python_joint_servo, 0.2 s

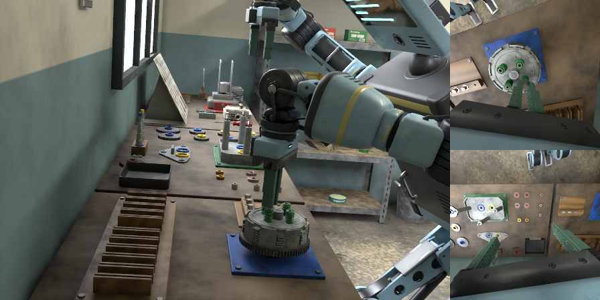R joints 169 49 -97 92 -58 115 -131, 458 -295 362, 0 0 -100, 0 100 0, 110. L joints 125 36 -78 85 90 -101 7, 592 214 125, 1 -2 -100, 66 75 -1, 12. Torso joints 287. Base. Camera 946 1064 434, -28 -93 -24, -96 27 8
right.servo_j([2.946, 0.853, -1.690, 1.612, -1.020, 2.001, -2.291])
right.gripper.move(0.110)
left.servo_j([2.178, 0.631, -1.363, 1.483, 1.563, -1.761, 0.128])
left.gripper.move(0.012)
torso.move(0.287)
base.move(0.000, 0.000, 0.000)

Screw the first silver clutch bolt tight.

right.servo_j([2.945, 0.854, -1.690, 1.613, -1.020, 2.000, -2.291])
left.servo_j([2.184, 0.629, -1.373, 1.478, 1.567, -1.759, -0.371])
left.gripper.move(0.000)
